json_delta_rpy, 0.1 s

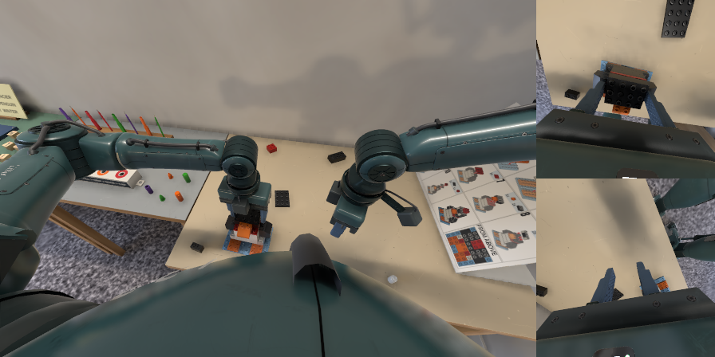R 342 -109 151, 0 0 -100, -94 33 0, 39. L 357 109 100, 0 1 -100, -5 -100 -1, 71. Base. Head 10 50. Camera 105 13 561, 63 11 -76, 17 -99 0

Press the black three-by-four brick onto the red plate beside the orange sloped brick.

{"left": {"position": {"x": 0.0, "y": 0.0, "z": 6.0}, "grip": 0.71}}
